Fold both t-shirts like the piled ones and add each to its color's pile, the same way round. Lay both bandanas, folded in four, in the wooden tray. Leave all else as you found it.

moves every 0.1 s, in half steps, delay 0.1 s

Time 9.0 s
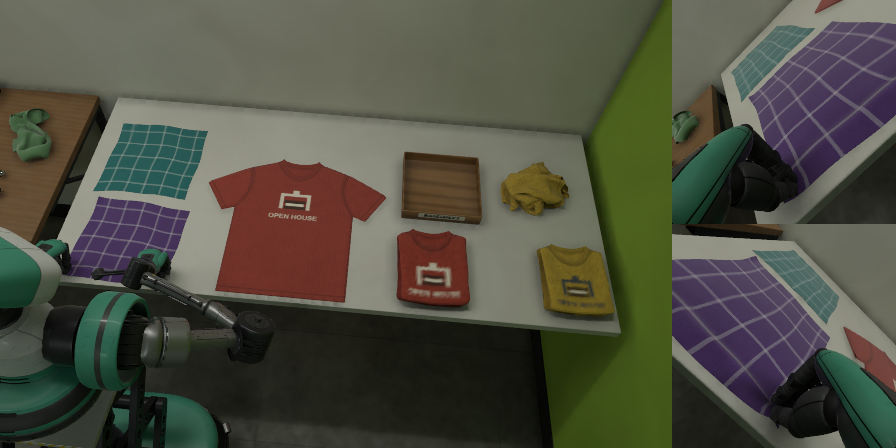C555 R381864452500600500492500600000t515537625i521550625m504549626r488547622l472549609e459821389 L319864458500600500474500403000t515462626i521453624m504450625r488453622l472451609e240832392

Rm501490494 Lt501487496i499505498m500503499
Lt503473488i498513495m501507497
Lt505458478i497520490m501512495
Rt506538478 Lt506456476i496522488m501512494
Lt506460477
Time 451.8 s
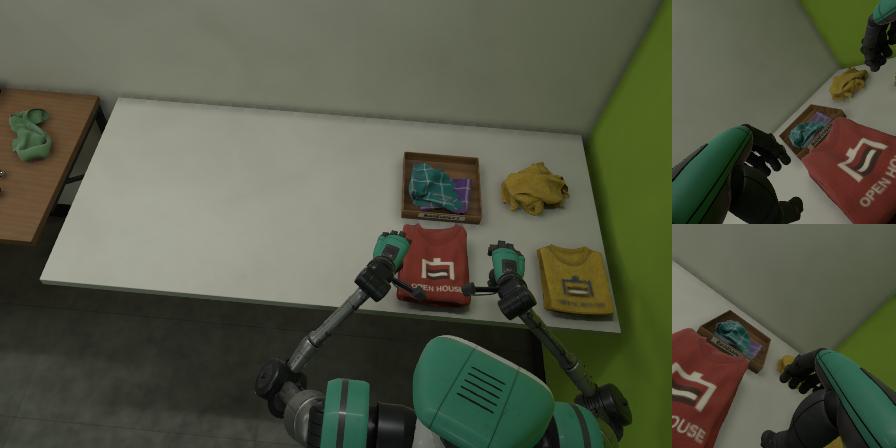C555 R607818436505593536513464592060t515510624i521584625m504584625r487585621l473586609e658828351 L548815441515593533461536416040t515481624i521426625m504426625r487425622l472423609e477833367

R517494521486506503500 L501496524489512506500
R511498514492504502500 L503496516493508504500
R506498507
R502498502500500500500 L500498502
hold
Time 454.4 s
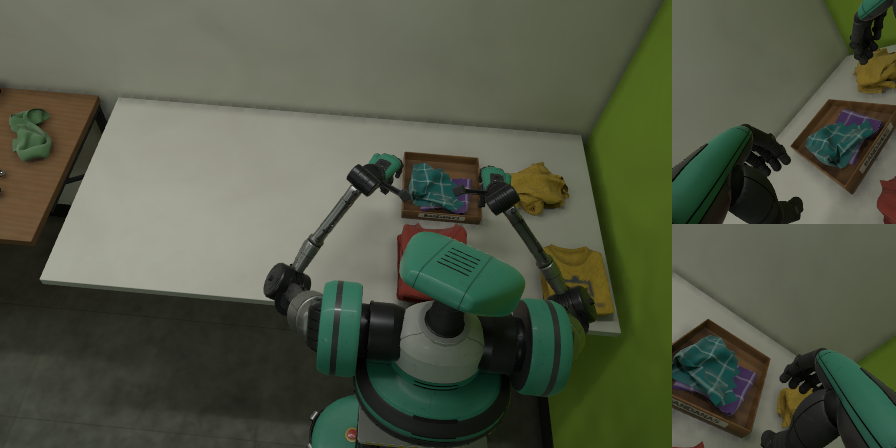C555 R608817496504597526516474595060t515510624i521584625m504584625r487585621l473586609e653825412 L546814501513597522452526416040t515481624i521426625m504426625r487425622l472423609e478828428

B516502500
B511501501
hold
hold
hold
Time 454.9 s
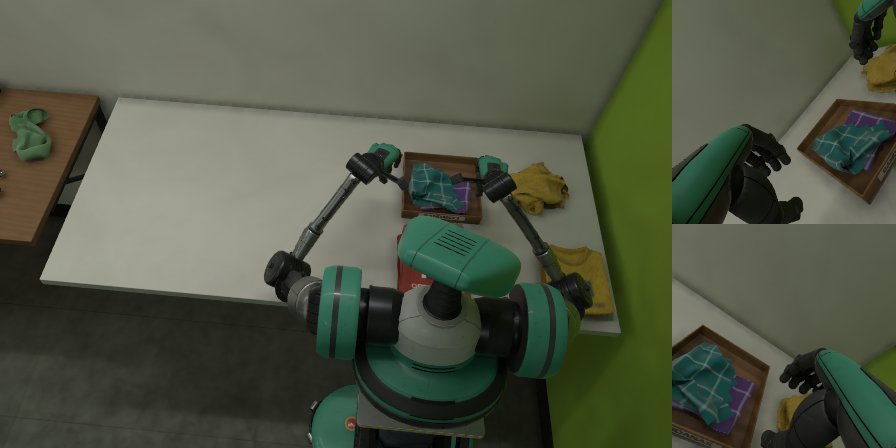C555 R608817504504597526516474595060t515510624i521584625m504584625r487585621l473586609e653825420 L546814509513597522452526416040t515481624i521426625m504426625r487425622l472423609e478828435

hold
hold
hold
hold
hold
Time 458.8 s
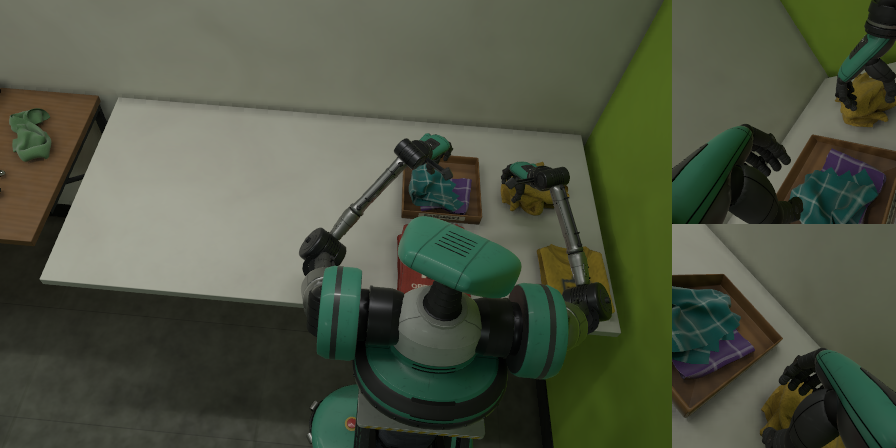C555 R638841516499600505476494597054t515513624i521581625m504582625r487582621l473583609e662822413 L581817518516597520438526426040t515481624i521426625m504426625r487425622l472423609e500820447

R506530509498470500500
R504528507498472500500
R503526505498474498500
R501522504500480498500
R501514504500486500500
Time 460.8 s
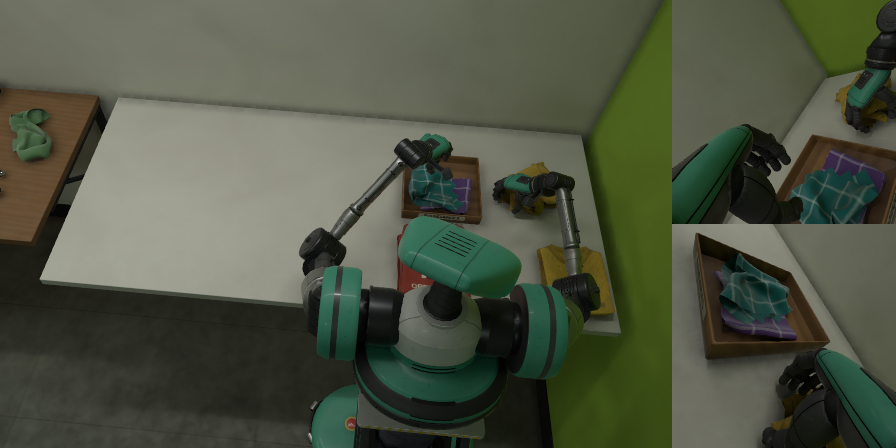C555 R641862518499600501435498576054t515513624i521581625m504582625r487582621l473583609e657822419 L581817518516597520438526426040t515481624i521426625m504426625r487425622l472423609e500820447

R500512500
hold
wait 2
Rt500503500i500497500m500497500r500497500l500496500
Rt500505500i500495500m500495500r500495500l500493500
Ri500495500m500495500r500495500
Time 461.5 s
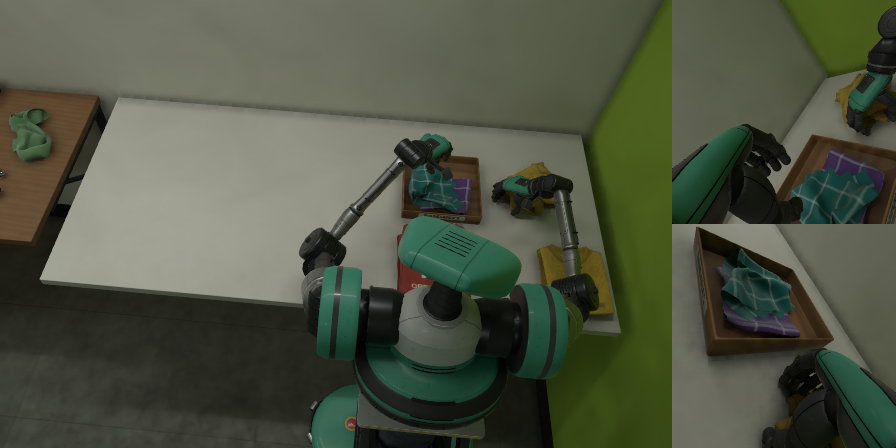C555 R641864518499600501435498576053t515513625i521580625m504581625r487582621l473582609e657822419 L581817518516597520438526426040t515481624i521426625m504426625r487425622l472423609e500820447

Rt500504500i500495500m500495500r500495500l500494500
Rt500504500i500495500m500495500r500495500l500494500
Rt500504500i500495500m500495500r500495500l500494500
Rt500504500i500495500m500495500r500495500l500494500
Rt500505500i500495500m500495500r500495500l500495500
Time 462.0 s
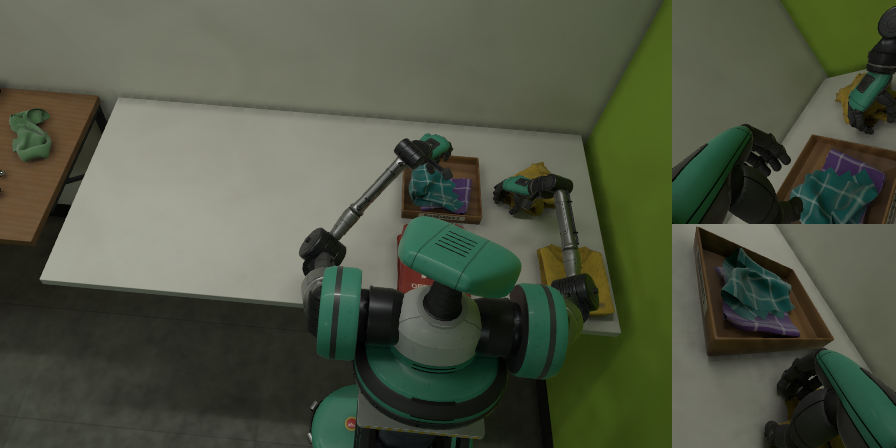C555 R641864518499600501435498576037t515520625i521572626m504573625r487573621l472572609e657822419 L581817518516597520438526426040t515481624i521426625m504426625r487425622l472423609e500820447

Rt500505500i500494500m500495500r500495500l500495500
Rt500505500i500494500m500495500r500495500l500495500
Rt500505500i500494500m500495500r500495500l500495500
Rt500505500i500494500m500495500r500495500l500496500
Rt500505500i500494500m500495500r500495500l500496500
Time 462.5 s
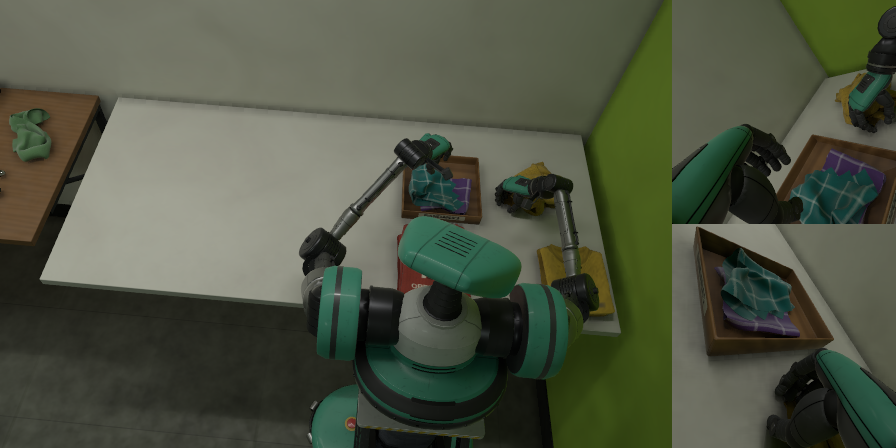C555 R641864518499600501435498576022t515527625i521563626m504565625r487565621l472564609e657822419 L581817518516597520438526426040t515481624i521426625m504426625r487425622l472423609e500820447

Rt500505500i500494500m500495500r500495500l500496500
Rt500505500i500494500m500495500r500495500l500496500
Rt500506500i500494500m500495500r500495500l500495500
Rt500506500i500493499m500495500r500495500l500495500
Rt500506500i500493499m500495500r500495500l501495500
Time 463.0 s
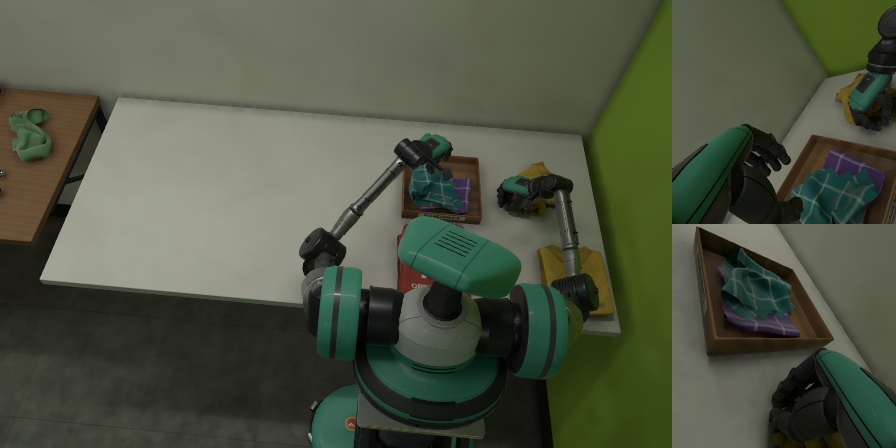C555 R641864518499600501435498576006t515535625i521554626m504557625r487557622l472557609e657822419 L581817518516597520438526426040t515481624i521426625m504426625r487425622l472423609e500820447

Rt500506500m500495500r500495500l501495500
Rt500507500m500495500r500495500l500495500
Rt500508499m500495500r500495500
Rm500499500r500496500l500498500
Rt502519492i499490496m500496497
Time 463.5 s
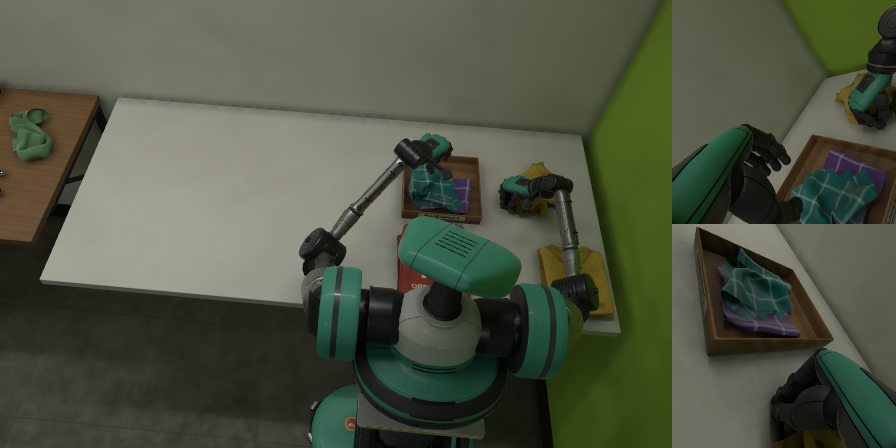C555 R641864518499600501435498576000t515540626i521549625m504549626r487550622l472550609e657822419 L581817518516597520438526426040t515481624i521426625m504426625r487425622l472423609e500820447

Rt504533484i498482492m501492495
Rt506542476i497477488m501489494
hold
Rt507538477
hold
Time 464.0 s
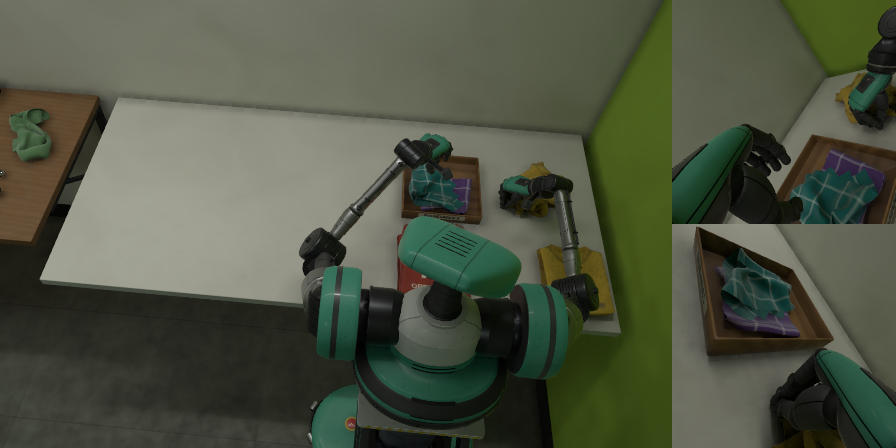C555 R641864518499600501435498576000t514546624i522549625m505549626r487547622l472549609e657822419 L581817518516597520438526426040t515481624i521426625m504426625r487425622l472423609e500820447

hold
Rm500489493
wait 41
R502490498t506530482i497481490m500492495r500503501l499503501
R501480496500504500500t503505496i499500499m499509501r499512501l497512502
R503466495500508500500t501476501i500523501m499528502r498531502l499529501e518492490
R503458493500512500500t501465502i500528501m499528502r499529501l501530499e520490488
R507452492500516500500t501468502i500525500m500517499r501517499
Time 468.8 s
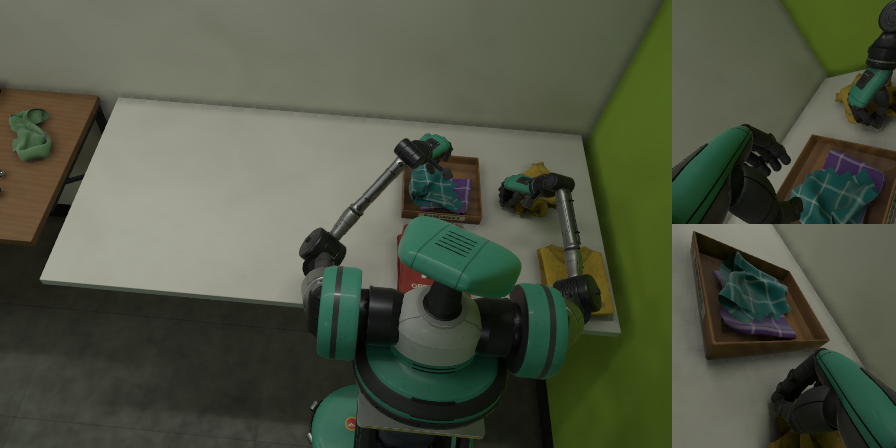C555 R642861518499600501437498578000t514543623i522556626m504560626r486561623l470563611e658822418 L581817519516597520438526426040t515481624i521426625m504426625r487425622l472423609e500820447

R510454490500520500500t500483500i499514499m500509498r502509498l502510498
R516458487500524500500
R522460487500526500500
R528466486500528500500
R532470485500528502500
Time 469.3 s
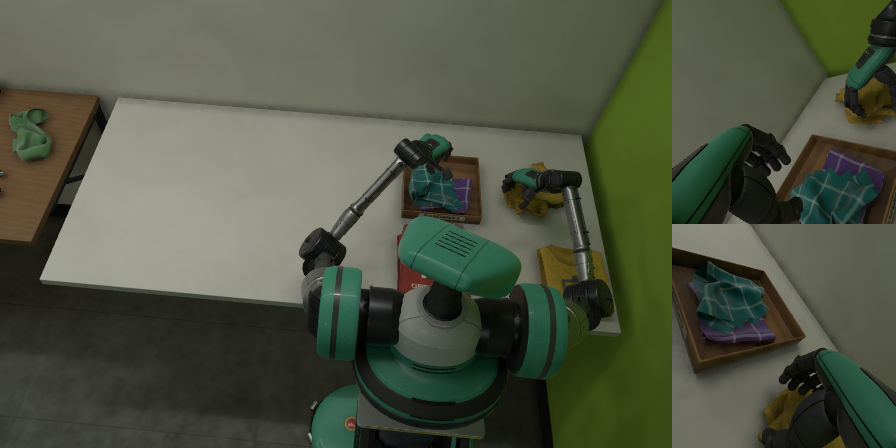C555 R645849515499600502452498588056t515512625i521582626m504582625r487583622l472585609e663820413 L581817518516597520438526426040t515481624i521426625m504426625r487425622l472423609e500820447

R530474488500526502500
R526480488500522500500
R521486492500518500500
R515490495500512500500
R507496496500506500500
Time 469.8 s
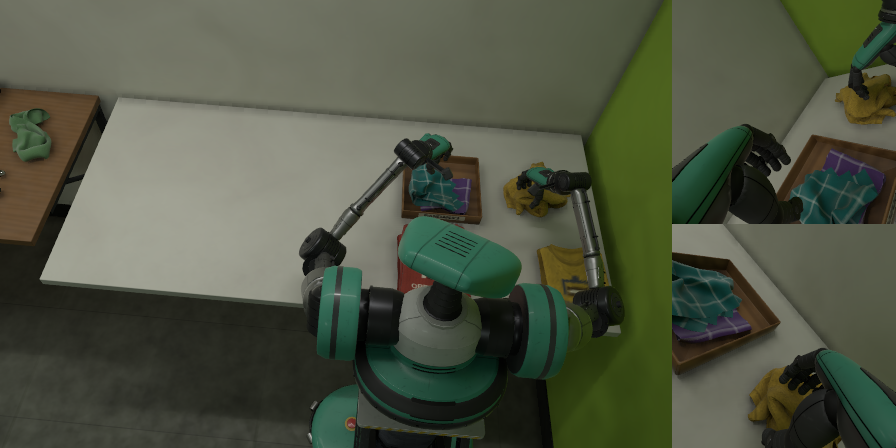C555 R652844512499600503472497596056t515512625i521583626m504582625r487583622l472585609e668819408 L581817518516597520438526426040t515481624i521426625m504426625r487425622l472423609e500820447

hold
hold
hold
R498500502500494500500
R497500505500486500500
R493502508500476500500
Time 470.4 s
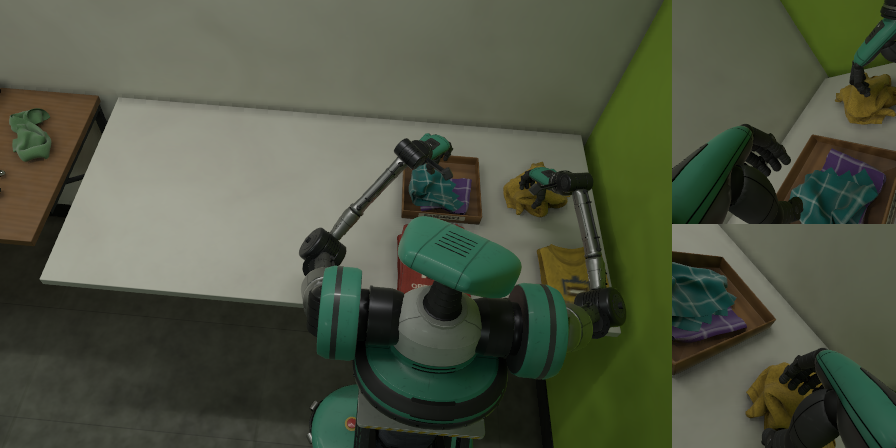C555 R653843512499600503473497596056t515512625i521583626m504582625r487583622l472585609e668819408 L581817518516597520438526426040t515481624i521426625m504426625r487425622l472423609e500820447

R491504508500468500500
R492506510500464500500
R492508510500464500500
R492512510500466500500
R492516510500466500500
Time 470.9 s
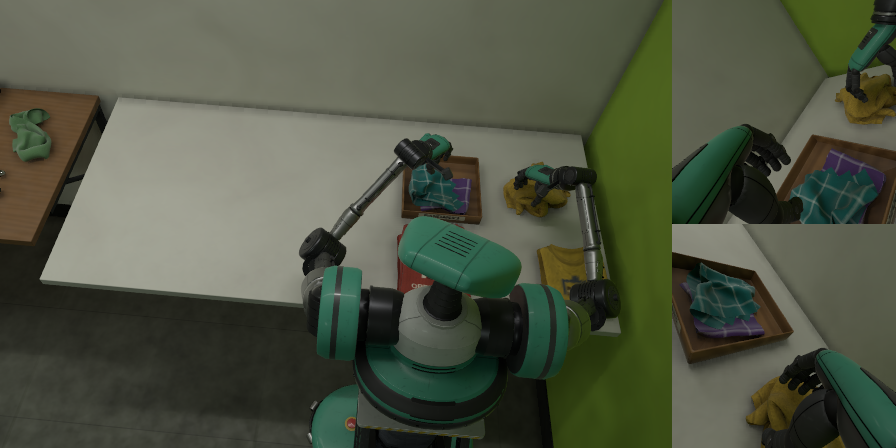C555 R651845514498600502449497586056t515512625i521583626m504582625r487583622l472585609e665817414 L581817518516597520438526426040t515481624i521426625m504426625r487425622l472423609e500820447

R492522510500466500500
R492524510502466500500
R492528510502468500500
R494532509500470500500
R495534507500478500500
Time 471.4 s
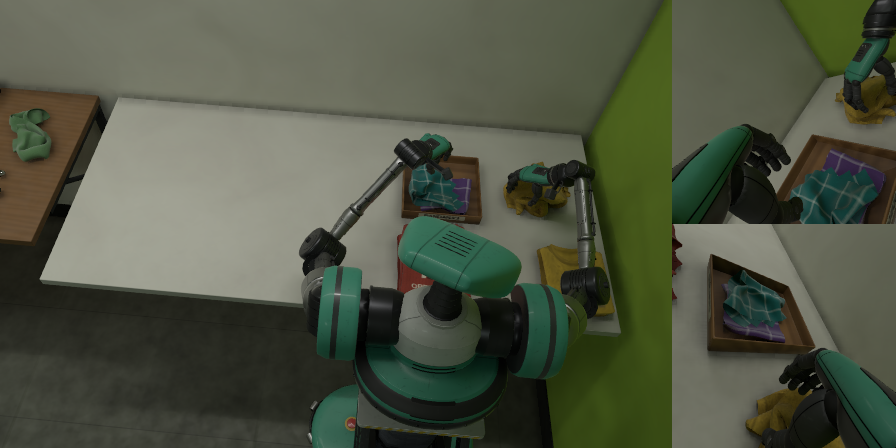C555 R649851517498600502426498567056t515512625i521583626m504582625r487583622l472585609e660815421 L581817518516597520438526426040t515481624i521426625m504426625r487425622l472423609e500820447

R497534505500484500500
R498536502
R498536500
R500532500
R500528500
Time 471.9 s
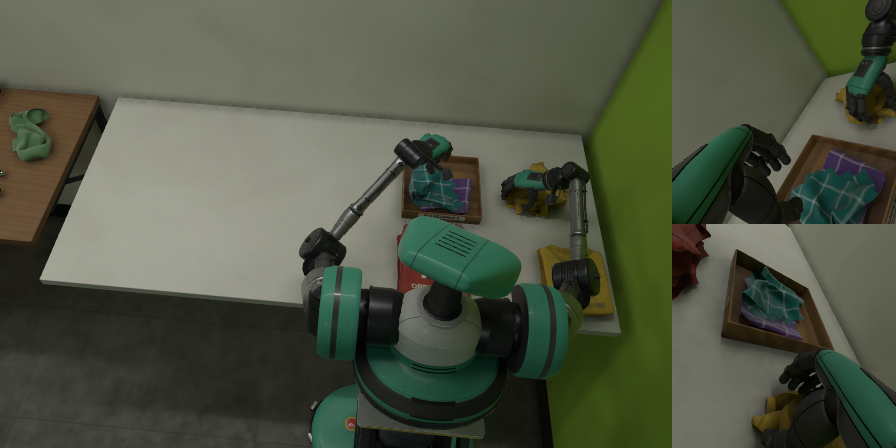C555 R649860518498600501418498558056t515512625i521583626m504582625r487583622l472585609e656815426 L581817518516597520438526426040t515481624i521426625m504426625r487425622l472423609e500820447

R500522500
R500516498
hold
hold
hold
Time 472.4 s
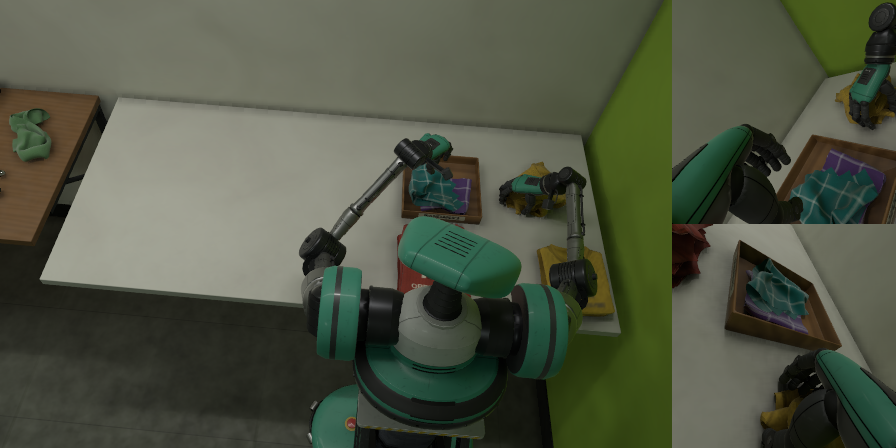C555 R649864518498600501418498558056t515512624i521583626m504582625r487583622l472585609e655816426 L580817518516597520438526426040t515481624i521426625m504426625r487425622l472423609e500820447

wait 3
Rt501504500i500498500m500497500r500497500l500496500
Rt500506500i500496500m500495500r500495500l500494500
Rm500495500r500495500l500494500
R500504500i500495500m500495500r500495500l500494500
Rt500505500i500494500m500495500r500494500l500494500
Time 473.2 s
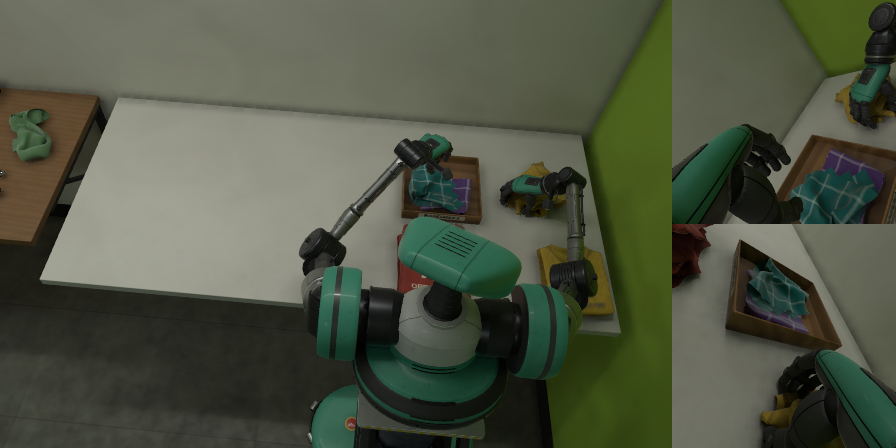C555 R649864518498600501418498558049t515514625i521579626m504577625r488578622l472579609e655816426 L581817518516597520438526426040t515481624i521426625m504426625r487425622l472423609e500820447

Ri500494500m500495500r500494499l500494500
Ri500493500m500495500r500494499l500494500
Rt500505500i500493500m500495500r500494500l500495500
Rt500506500i500493500m500495500l500495500
Rt500506500i500493500m500495500r500495500l500495500
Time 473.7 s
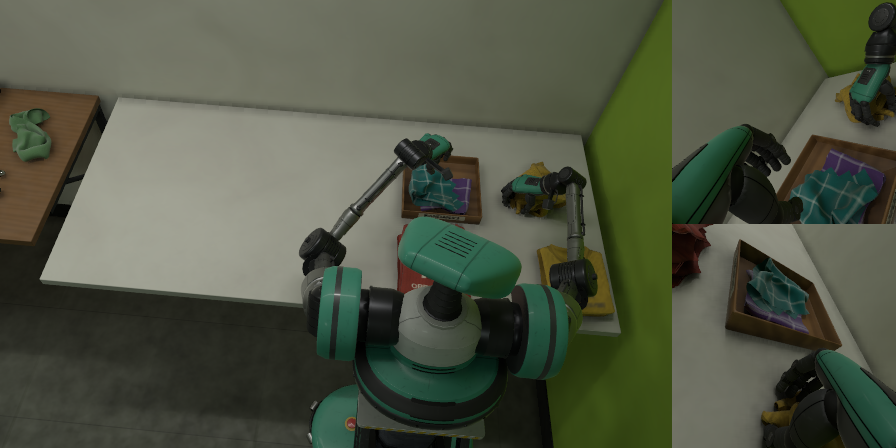C555 R649864518498600501418498558038t515516625i521568626m504569625r488569622l472570609e655816426 L581817518516597520438526426040t515481624i521426625m504426625r487425622l472423609e500820447

Rt500507500i500493500m500495500r500495500l500495500
Rt500508500i500493500m500495500r500495500l500495500
Rt500508500i500492500m500495500r500495500l500495500
Rt500509499i500492499m500495500r500495500l500495500
Rt500509499i500492499m500495500r500495500l500495500
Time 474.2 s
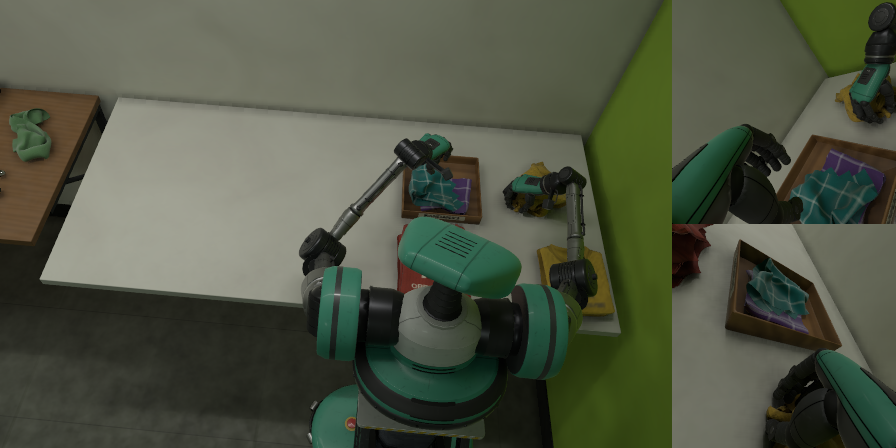C555 R649864518498600501418498558023t515522625i521557626m504561626r488562622l472562609e655816426 L581817518516597520438526426040t515481624i521426625m504426625r487425622l472423609e500820447

Rt500509499i500493499m500494500r500494500l500495500
Rm500494500r500494500l500495500
Rt500507500i500495499m500494500r500494500l500495500
Rt500506500m500494499r500494500l500495500
Rt500507499m500494499r500494499l501495500
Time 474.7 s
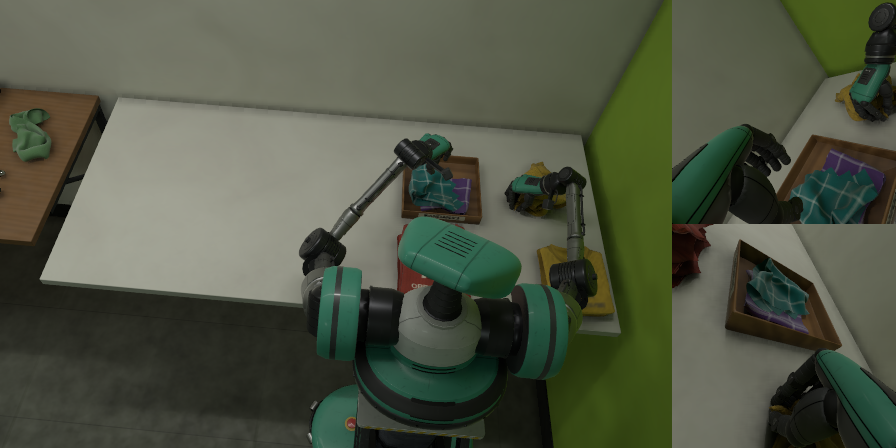C555 R649864518498600501418498558005t515531625i521548625m504553626r487553622l472554609e655816426 L581817518516597520438526426040t515481624i521426625m504426625r487425622l472423609e500820447

Rt500508500m500494500r500495499l501496500
Rt501509499
Rt501508499
Rt502521493i499492496m500494496
Rt504535485i498484492m501490494
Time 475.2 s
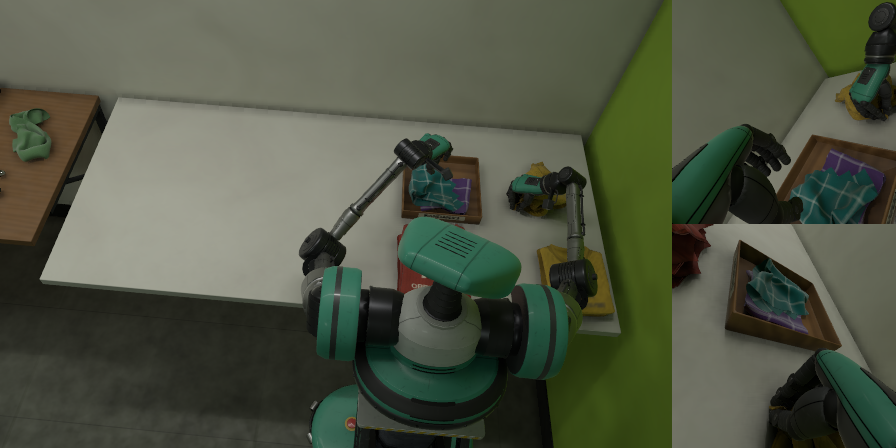C555 R649864518498600501418498558000t515533626i521548625m504548627r487548621l473549609e655816426 L581817518516597520438526426040t515481624i521426625m504426625r487425622l472423609e500820447

Rt506544476i497478488m501487492
hold
hold
hold
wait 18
R502486502502504502500 L489498496
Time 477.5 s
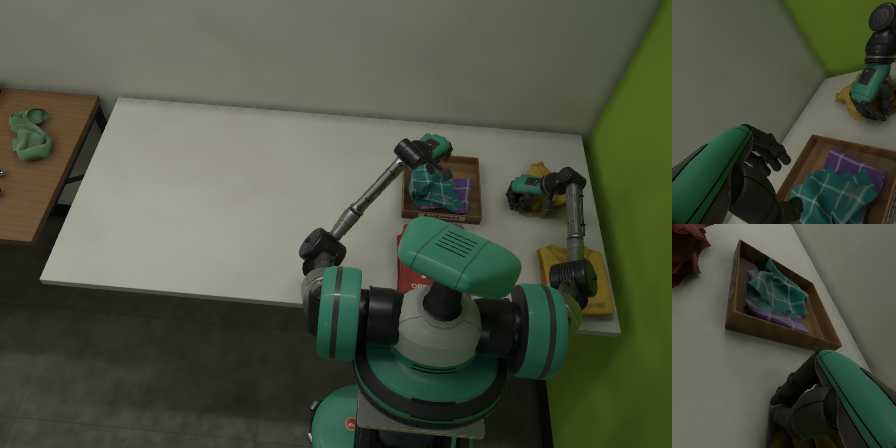C555 R649864518498600501418498558000t515536625i521548625m505548626r487547621l473549609e655816426 L581817518516597520438526426040t515481624i521426625m504426625r487425622l472423609e500820447

R505466503503510504500 L478494490500496500500
R509438506506516507500 L463490481500494500500
R509418506506520509500 L456488474500492498500
R510410508508524511500 L450490474500490500500
R508410509510524510500 L450494476498490500500
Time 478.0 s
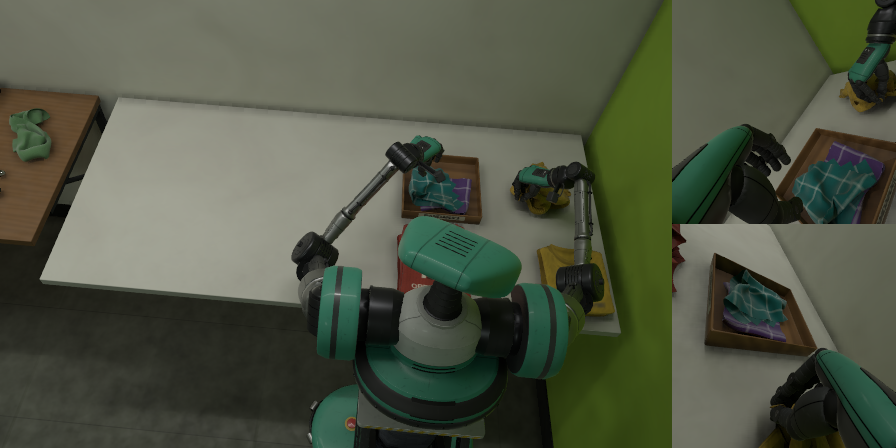C555 R650851520494600506426492567000t515536625i521548625m505549626r487547621l473549609e658816423 L573815515516596521441527423040t515481624i521426625m504426625r487425622l472423609e495822446

R510412508510524510500 L450498478498490500500
R510410510510524510500e523488485 L451498480500490500500
R510412510513526512500 L452500477500490500500
R508412511515526511500 L452500477498490500500
R508412509517524511500 L455500479498490500500
